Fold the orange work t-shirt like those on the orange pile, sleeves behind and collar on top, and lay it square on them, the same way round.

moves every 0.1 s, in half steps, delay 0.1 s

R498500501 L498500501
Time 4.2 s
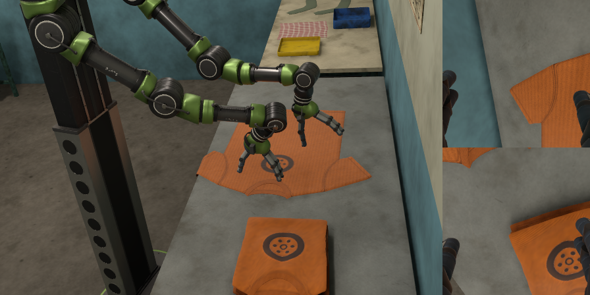C531 R505748616500600500590500457126t500425646i512574647m488574647e439666611 L563735643543588480421548538126t500575645i512426647m488426647e474672685

B500502500
B499508502
B499516504
B498524506
B497532507
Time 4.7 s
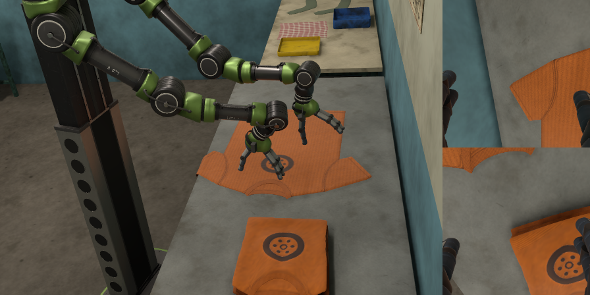C531 R508747622500600500591500458126t500425646i512574647m488574647e442666617 L565734649544588480420548537126t500575645i512426647m488426647e476672691

B496539508
R497500503 B496546510
B495551512
B495556513
B494559513
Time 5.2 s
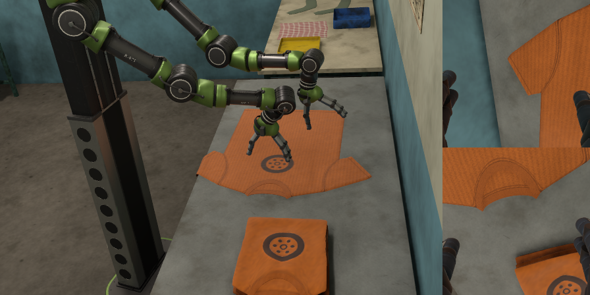C531 R518747650500600500592500462126t500425646i512574647m488574647e451666642 L573735680544588482419548534126t500575645i512426647m488426647e483672718

B494563514
B494565515
B494566515
B494566515
B493566515
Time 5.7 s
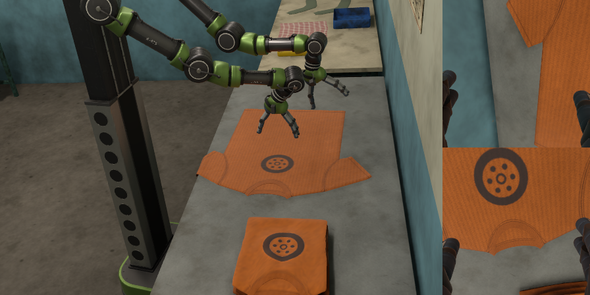C531 R530748690500600500594500466126t500425646i512574647m488574647e464666678 L584735722545588484417548529126t500575645i512426647m488426647e492672755

B494564514
B494560514
B495556513
B495551512
B496546510
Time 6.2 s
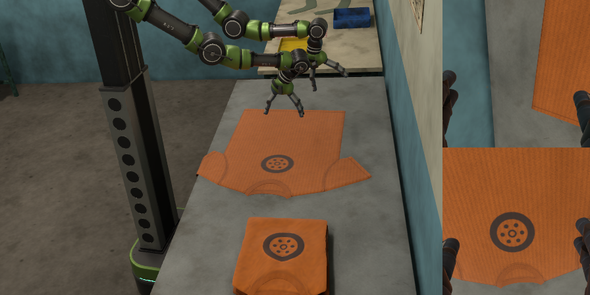C531 R539747727500600500596500471126t500425646i512574647m488574647e473666711 L591735762546588486416548525126t500575645i512426647m488426647e498672789

B496539509
B497533507
B498525506
B499517504
B499509502
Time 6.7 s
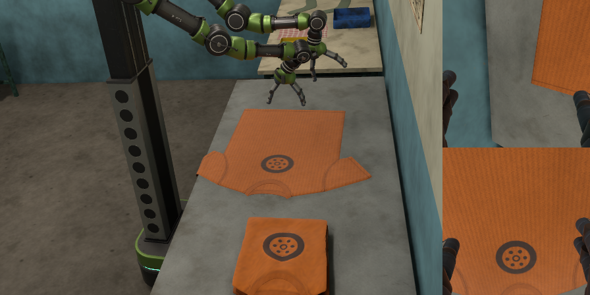C531 R542747746500600500596500473126t500425646i512574647m488574647e478666728 L594735782546588487415548523126t500575645i512426647m488426647e500672807

hold
hold
hold
hold
hold
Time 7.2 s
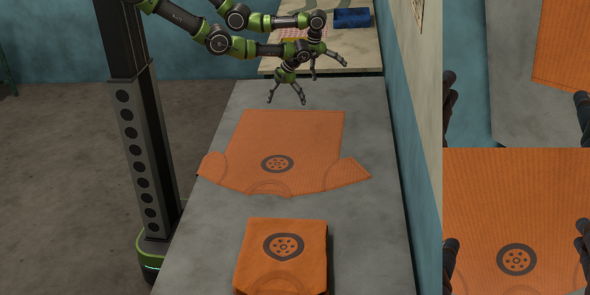C531 R542747745500600500596500473126t500425646i512574647m488574647e478666729 L594734782546588487415548523126t500575645i512426647m488426647e500672808

hold
hold
hold
R498502494499502498500t500501500i500499500m500499500 L496500501500498500500t500499500i500501500m500501500
R499508477494512496500t500509500i500491500m500491500 L497506514500486496500t500491500i500509500m500509500
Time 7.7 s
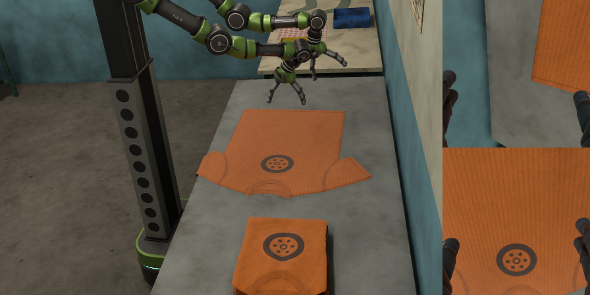C531 R542747746500600500596500473126t500425646i512573647m488573647e478666729 L594735782546588487415548523126t500575645i512426647m488426647e500672808

R501518454488526492500t500512500i500488500m500488500 L496512527501472491500t500488500i500512500m500512500
R502524435485536489500t500511500i500489500m500489500 L494516539499462487500t500489500i500511500m500511500
R501528426484542487500t500510499i500490499m500490499 L491518542499458487500t500489500i500511500m500511500
R500526423484544487500t500511500i500489500m500489500 L490520545499456487500t500489500i500511500m500511500
R495526422483544489500t500511500i500489500m500489500 L488522546499454487500t500489500i500511500m500511500
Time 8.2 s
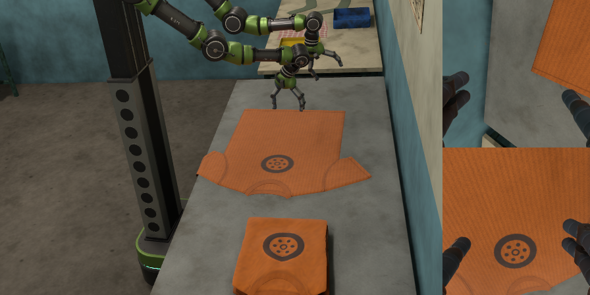C531 R543752734505599490588491453097t500442646i512556647m488556647e473672724 L594737789553584499416553504097t500558646i512443647m488443647e495676811

R494524423483544489500t500512500i500488500m500488500 L486520546499454487500t500489500i500511500m500511500
R490524425485544489500t500503500i500498500m500498500 L483520545497454488500t500499500i500501500m500501500
R486522426485546489500t500512500i500491500m500491500 L479518545497454488500t500490500i500508500m500508500
R482520427486546491500t500501500i500499500m500499500 L476518544496454489500t500496500i500504500m500504500
R481518428486546491500t500510499i500492499m500492499 L474516542496454489500
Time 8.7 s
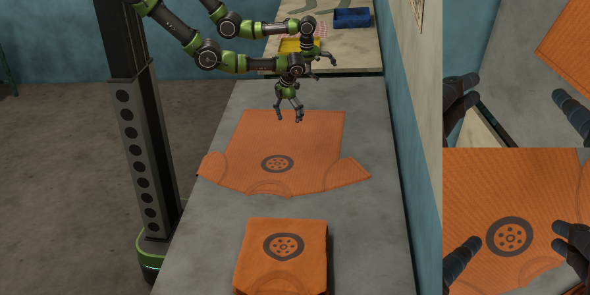C531 R542756719507597478569479430072t500456646i512545647m488545647e466678719 L591741799558580515423560477074t500546646i512454647m488454647e488682813

R479516431487546490500t500499500i500499500m500499500 L472518543496454489500t500494500i500505500m500505500
R476516432487546490500t500499500 L469516542494454490500t500500499i500501500m500501500
R474514433490546491500i500502500m500502500 L467516541494454490500
R468514435490548491500 L464516540492454490500t500503500
R467514438490548491500 L461516539493454492500
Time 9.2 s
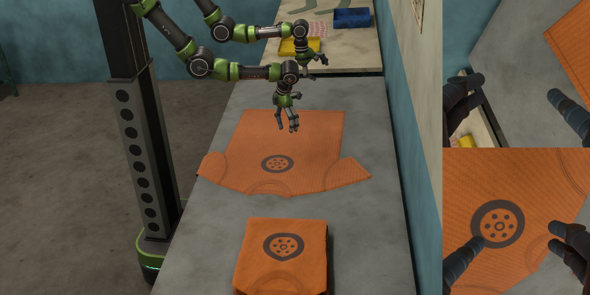C531 R537759705504595468542470415072t500455646i512544647m488544647e458683715 L585744807556577530439563452071t500545645i512457647m488457647e480687816

R465512438490548491500 L459516538493454492500
R464512441491548493500 L459514538493454492500
R463510444493548492500 L458514536490454491500
R460508447493548492500 L456514535490454491500
R457508450494548491500 L454514531488454492500
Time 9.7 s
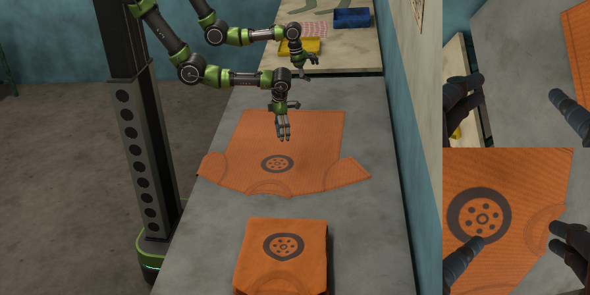C531 R530761693497593463510463408072t500455646i512544646m488544646e449687712 L578747815549576542461562432072t500546646i512456647m488456647e472690819

R457506450494548491500 L451514530488454492500
R454506454494548491500 L450514526487456494500
R455506455496548491500 L449514524487456494500
R454504460496548491500 L449514522487456494500
R452504461496548491500 L449512522486454492500
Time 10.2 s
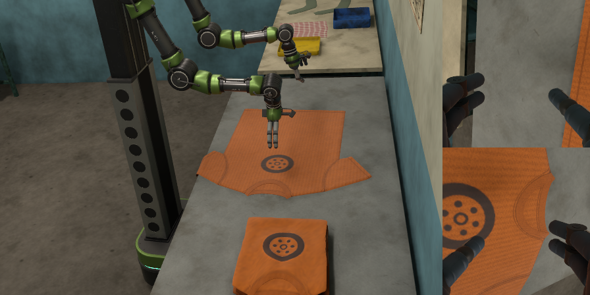C531 R521762684490592462478461411072t500455646i512544646m488544646e440691711 L568750820538579549487557419072t500546646i512456647m488456647e464693821

R454502464498548490500 L445514519484454493500
R452502465498548490500 L446512517484454493500
R452500470501548491500 L446512515483456494500
R452500471501548491500 L445512513483456496500
R453498473501548491500 L446510510483456494500
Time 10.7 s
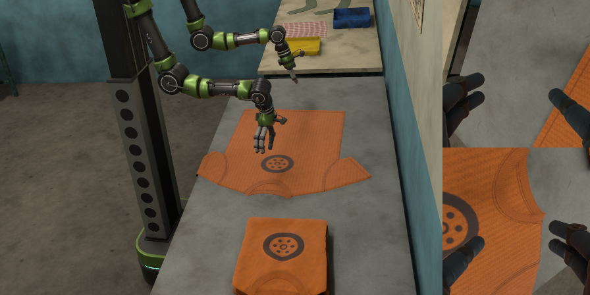C531 R512762678484593466448463423072t500455646i512544646m488544646e431694711 L557752824525583550515547413072t500546646i512456647m488456647e455695823

R452498476500548489500 L445510508483456496500
R453496478502548489500 L446510504481456495500
R453496480504548488500 L446508504481456495500
R454494481504548488500 L446506500479456495500
R455492483504548488500 L448506499479458495500
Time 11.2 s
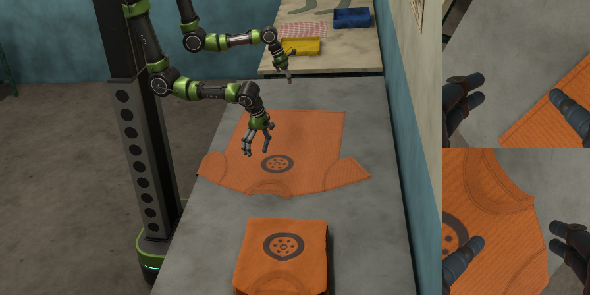C531 R503761673481595474423469445072t500455646i512544646m488544646e421696713 L547754825514588545543536417072t500546646i512456647m488456647e446697824

R456492487504548488500 L449504496479458495500
R457490489506546487500 L448504494477458496500
R460488490506546487500 L450502492477458496500
R460488490508546486500 L451500491477458496500
R462486491507546484500 L453500488475458497500
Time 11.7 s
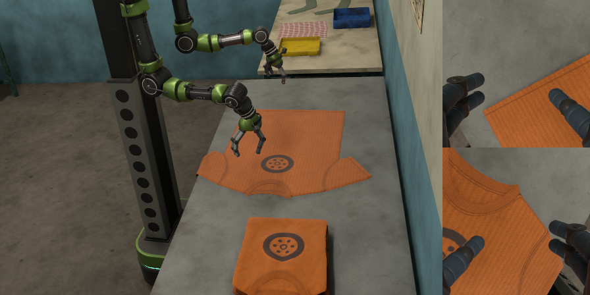C531 R495759671482597483407478471072t500455646i512544646m488544646e413697716 L537754823505594533566522428072t500546646i512456647m488456647e436697825

R463484493507546484500 L456498487475458497500
R464482495507544484500 L457496484475460497500
R466482494507544484500 L457494483475460497500
R468480495509544484500 L459492482473460496500
R469478497508544482500 L460490481473460496500
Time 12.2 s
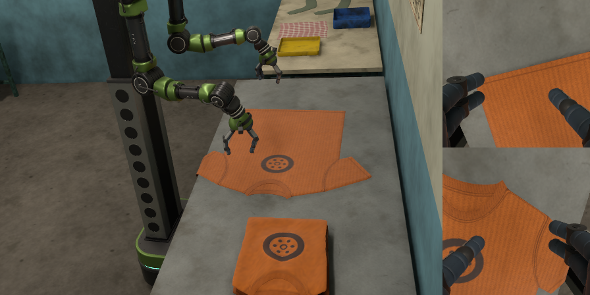C531 R488756670490599493401490501072t500455646i512544646m488544646e405697721 L528753820500599517584509447072t500546646i512456647m488456647e427696826

R471476496510544481500 L464488480471462496500
R471476498510540481500 L466488479473464498500
R480482499508530486500 L475490484480474497500
hold
hold
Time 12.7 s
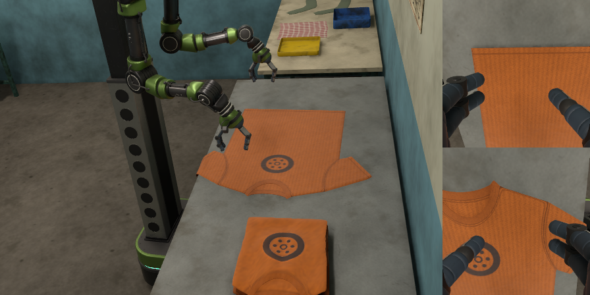C531 R484751670500600500403500525072t500455646i512544646m488544646e398696726 L522751816500600500594500466072t500546646i512456647m488456647e420695826

hold
hold
hold
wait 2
R496502501 L498504501
hold
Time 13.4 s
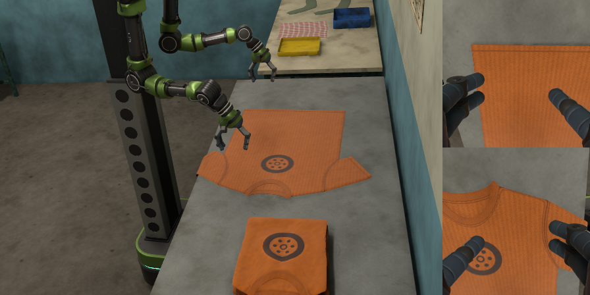C531 R484751670500600500403500525072t500455646i512544646m488544646e398696727 L522751816500600500594500466072t500546646i512456647m488456647e419695826

hold
hold
hold
R500506500 L498506501
R500518500e500516500 L498516501e500516500
R500534500e500532500 L498534501e500532500
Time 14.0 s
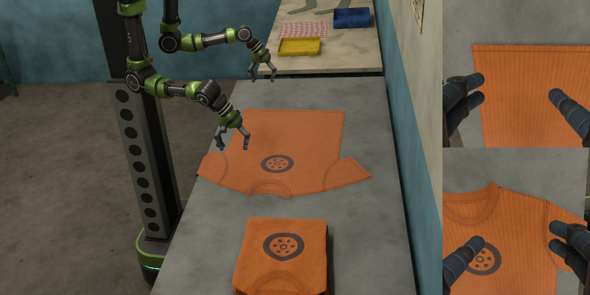C531 R484752670500600500403500525072t500455646i512544646m488544646e398696727 L522752816500600500594500466072t500546646i512456647m488456647e419695826

R500552500e500548500 L498552501e500548500
R500566500e500554500 L500566500e502554499
R500568500e500556500 L500566500e502556499
R498562501e500556500 L500562500e502556499
R498558501e500556500 L500558500e500556500
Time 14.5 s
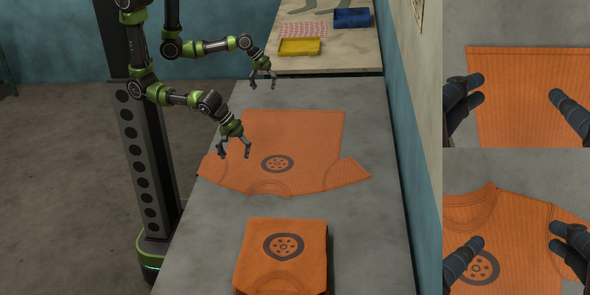C531 R484763670500600500403500525072t500455646i512544646m488544646e398706727 L522763816500600500594500466072t500546646i512456647m488456647e419705826

R497556499e500556500 L498556501e500556500
R497558499e500556500 L498556501e500556500
R498556501e500556500 L498556501e500556500
R500550500e500556500 L500550500e500556500
R500534500e500548500 L500536500e500548500
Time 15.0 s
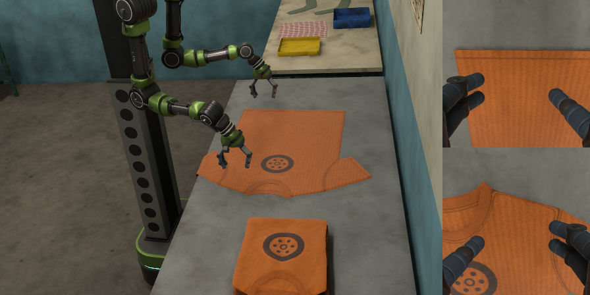C531 R484774670500600500403500525072t500455646i512544646m488544646e398717727 L522774816500600500594500466072t500546646i512456647m488456647e419716826

hold
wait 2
L498502501
hold
hold
R498512501 L500510500
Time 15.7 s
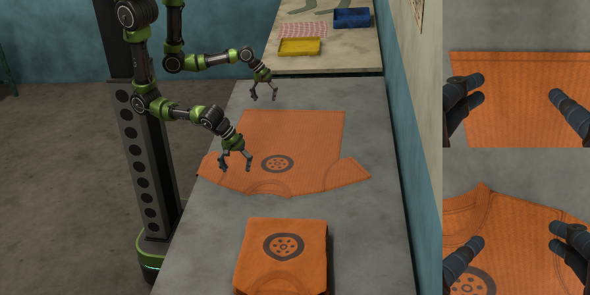C531 R484776670500600500403500525072t500455646i512544646m488544646e398721727 L522776816500600500594500466072t500546646i512456647m488456647e419720826

R498522501 L501522502
R497540503 L501540502
R497554503 L500554504
R497566503 L500564504500498500500
R497568503 L500568504
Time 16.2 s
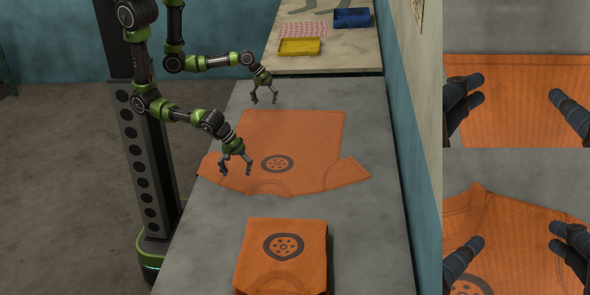C531 R483784670500600500403500525072t500455646i512544646m488544646e398721727 L522783817500600500594500466072t500546646i512456647m488456647e420720826

R496558501 L501558504
R498544501 L501546502500500500500
R498526501
hold
hold
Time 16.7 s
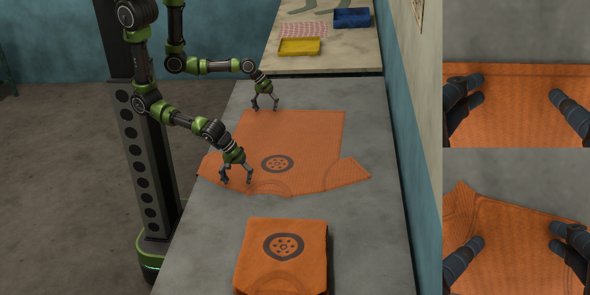C531 R483792670500600500403500525072t500455646i512544646m488544646e399721726 L522791817500600500594500467072t500546646i512456647m488456647e421720825

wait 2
R500504500 L498504501
L498506501
R500506500 L498508501
L500510500
R498508501 L500510500
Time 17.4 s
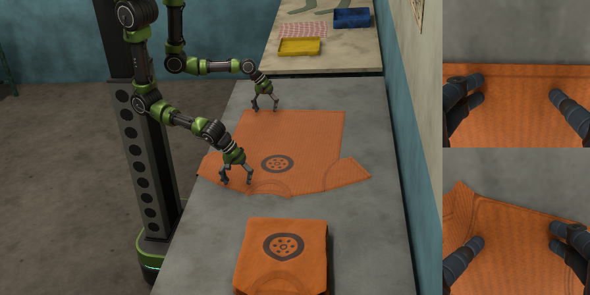C531 R483792670500600500403500525072t500455646i512544646m488544646e399721726 L522792817500600500594500467072t500546646i512456647m488456647e421720825

R498508501 L500510500
R498510501 L500510500
R500508500 L500510500
R500508500 L498510501
R500510500
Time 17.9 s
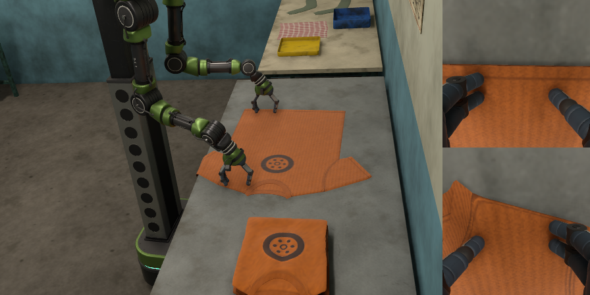C531 R483793671500600500403500525072t500455646i512544646m488544646e399721726 L522793817500600500594500467073t500546646i512456647m488456647e422721825

L498508501
hold
Li500499500m500499500
hold
L498506501
Rm500499501 Lt500499499
Rt500499500
hold
Ri500499501
hold
Lt500501501
Ri500499500
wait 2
Rt500498499
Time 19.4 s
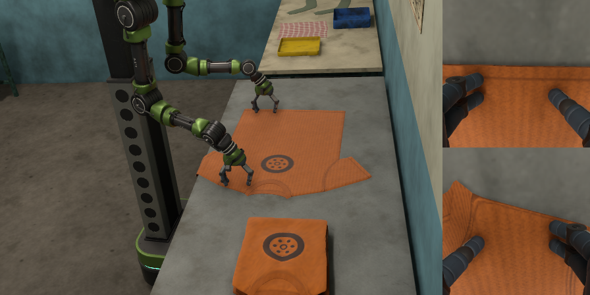C531 R483794670500600500403500525073t500455645i512544647m488545647e399721726 L522794817500600500594500467072t500545646i512456646m488456647e422721825

Rt500504500i500495500m500495500 Lt500495500i500505500m500505500
R498506501t500505500
L500508500i500505500
Rt500505500i500495500m500495500 Lt500495500i500505500m500505500
R498508501t500505500i500495500m500495500 Lt500495500i500505500m500505500
Rt500505500i500495500m500495500 Lt500495500i500505500m500505500
Rt500505500i500495500m500495500 L498506501t500495499i500505500m500505500
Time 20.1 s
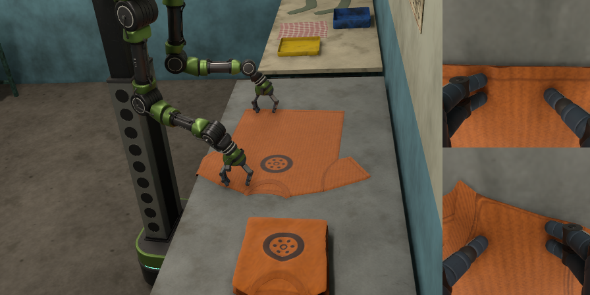C531 R483794670500600500403500525062t500460645i512539647m488540646e399721726 L522794817500600500594500467060t500539646i512461646m488461646e422721825

Rt500505500i500495500m500495500 Lt500495500i500505501m500505501
Rt500505500i500495500m500495500 Lt500495500
Rt500505500i500495500m500495500 Lt500495500i500505500m500505500
R498506501t500505500i500495500m500495500 Lt500495500i500505500m500505500
Rt500505500i500495500 Lt500495500i500505500m500505500
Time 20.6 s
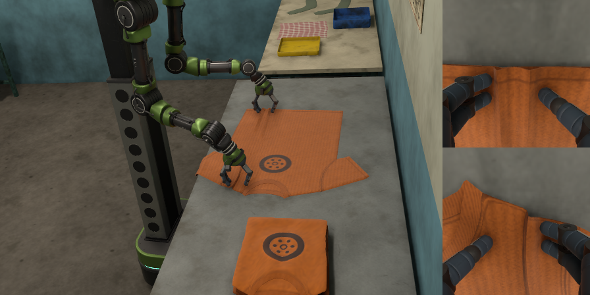C531 R483794670500600500403500525051t500466645i512533647m488534646e399721726 L522794817499600500594501467049t500533646i512466647m488466647e422721825

Rt500505500i500495500m500495500 L500508500t500495500i500505500m500505500
R500508500t500505500i500495500 Lt500495500i500505500m500505500
Rt500505500i500495500m500496500 Lt500495500i500505500m500505500
Rt500505500i500495500m500496500 Lt500495500i500505500m500505500
Rt500505500i500495500m500496500 Lt500495500m500505500
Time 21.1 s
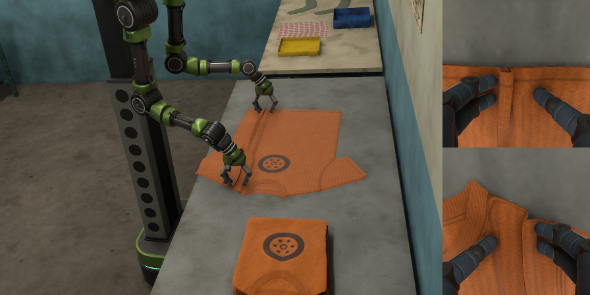C531 R483793670500600500403500525040t500471645i512527647m488529646e399721726 L522794817500600500594500467037t500526646i512472646m488471646e422721825

Rt500505500i500495500m500496500 L498506501t500495500i500504500m500505500
Rt500505500i500495500m500496500 Lt500495500i500504500m500505500
Rt500505500i500495500m500496500 L497508499t500495500i500504500
Rt500505500i500495500m500496500 Lt500495500i500504500m500504500
Rt500505500i500495500m500496501 Lt500495500i500504501m500504501
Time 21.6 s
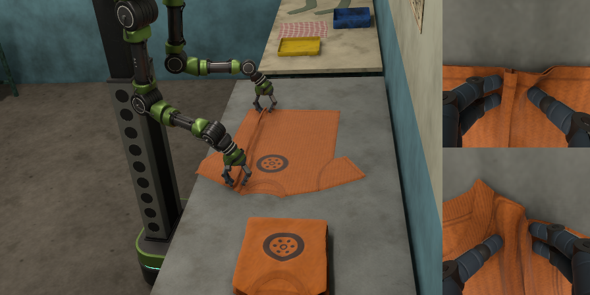C531 R483794670500600500403500525028t500478645i512521646m488524646e399721726 L523794817500600500594500467025t500520646i512477646m488477646e422721825

Rt500505500i500495500 Lt500495500i500504501m500504501
Rt500505500i500495500m500496500 L498508501t500495500i500504500m500504500
Rt500505500i500495500m500495500 Lt500494500i500505500m500505500
Rt500505500i500495500 Lt500494500i500505500m500505500
Rt500504500i500495500m500496500 Lt500494500m500505500
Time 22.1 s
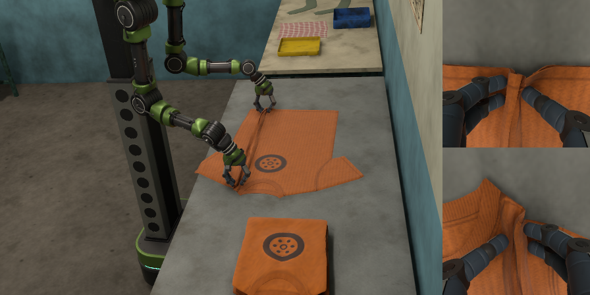C531 R483793670500600500403500525016t500484645i512515647m488518646e399721726 L522794817500600500594500467013t500513646i512483646m488482646e422721825

Rt500504500i500495500m500496500 L498506501t500494500i500504500m500505500
Rt500505500i500495500m500496500 L498508501t500494499i500505500m500505500
Ri500495500m500496500 Lt500494499i500505500m500505500
Rt500505500i500494500m500496501 Lt500498499i500505500m500506500
Rt500499500i500494500m500496501 Li500505500m500501500
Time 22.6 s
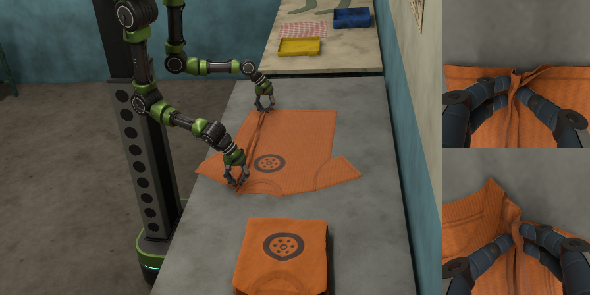C531 R483793670500600500403500525007t500489646i512511647m488514646e399721726 L522793817500600500594500467004t500508646i512487647m488486647e422721825

R497508503t500499500i500493500m500495500 Li500506499m500501499
Ri500498499m500494499 L498508501i500506499
Rm500493499 Lt500498499i500506499
R500508500 Lt500493497i500505498m500506498
Rm500494499 Lt500484491i500512494m500513495
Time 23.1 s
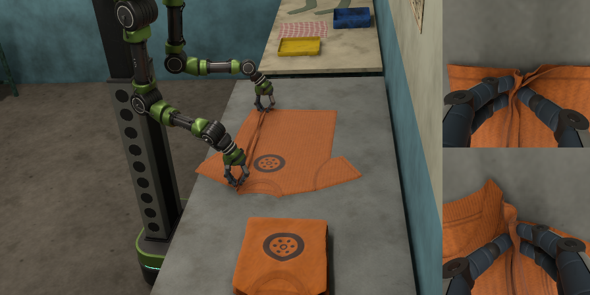C531 R483793670500600500403500525005t500487646i512508647m488508647e399721726 L522793817500600500594500467003t500509646i512491647m488486647e422721825

Rm500494500 L500508500t500475486i500518491m500519492
Rt500502499i500498499m500498499 Lt500475485i500519490m500519491
R498506501t500512495i500491496m500491496 Li500519491m500518492
Rt500521490i500483493m500485492 L500508500
Rt500526486i500479490m500480490
Rm500480489
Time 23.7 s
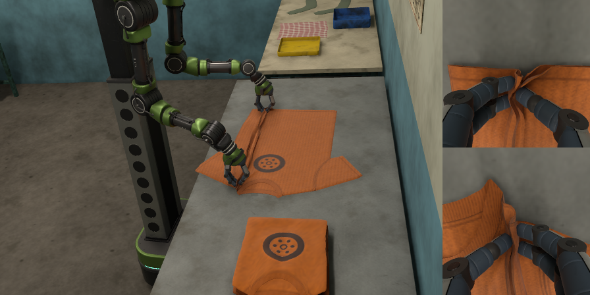C531 R483793671500600500403500525002t500488645i512506646m488507647e399721726 L522794817500600500594500467000t500507645i512491646m488490645e422721825

R500508500
hold
hold
R498506501m500480490
hold
hold
R498508501
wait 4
R500506500
L498506501
hold
R498508501
L500508500
hold
R498506501
hold
hold
R498508501
hold
L498506501
hold
L498508501
hold
R498506501
hold
hold
R498508501
hold
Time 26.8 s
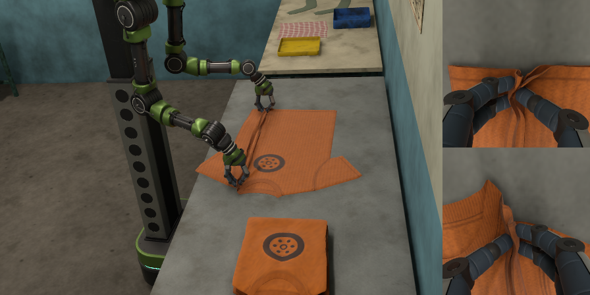C531 R483793670500600500403500525002t500488645i512507646m488507647e399721726 L522794817500600500594500467000t500507644i512491646m488490645e422721825

hold
R502500499 L502500499
R506492498 L506492500
R511480496 L510480498
R515468494 L514466499
R519456493 L521454498
R522448491 L525448497
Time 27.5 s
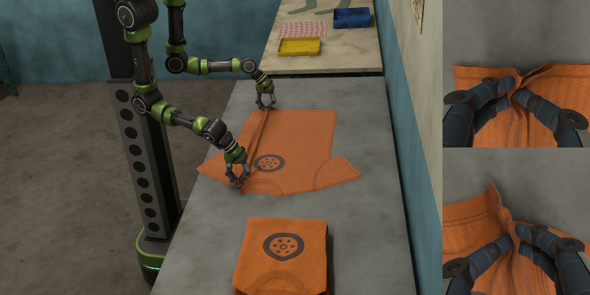C531 R485789670500600500403500525002t500488645i512506646m488507647e400721725 L524789817500600500594500467000t500506644i512491646m488491645e423721825

R525446492 L528446495
R529444491 L528446495
R531444490 L530446495
R531446490 L530446495
R531446490 L532444494500502500500
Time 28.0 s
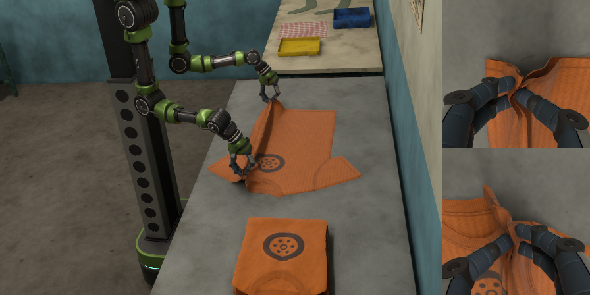C531 R491778668500600500403500525002t500488645i512506646m488507647e404722722 L530778816500600500594500467000t500506644i512491646m488491645e428721825

R530446488 L532446494
R531446490 L534446493
R532446489 L532448494
R532448489 L534446493
R534448489 L534446493
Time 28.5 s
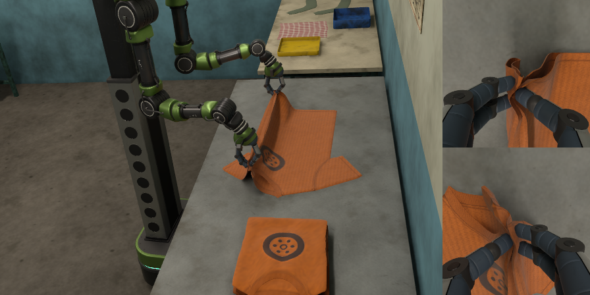C531 R497767666500600500403500525002t500488645i512506646m488507647e409722718 L537767814500600500594500466000t500506644i512491646m488491645e435722825

R534448489 L536446492500502500500
R535448491 L536448492
R535448491 L536448492
R537448490 L536448492
R537448490 L538450492
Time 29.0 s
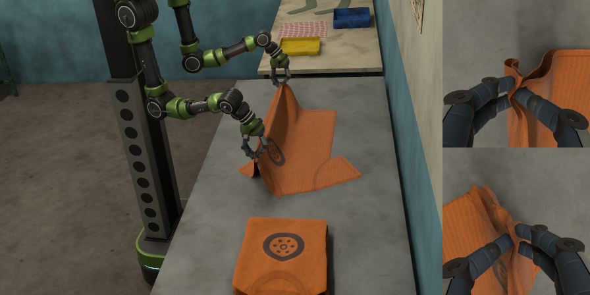C531 R505757664500600500403500525002t500488645i512506646m488507647e417722713 L544757812499600500594500465000t500506644i512491646m488491645e444722825

R539450489 L539450491
R539450489 L539450489500502500500
R541450490 L539450489
R539450491 L541450490
R541450490 L541452490
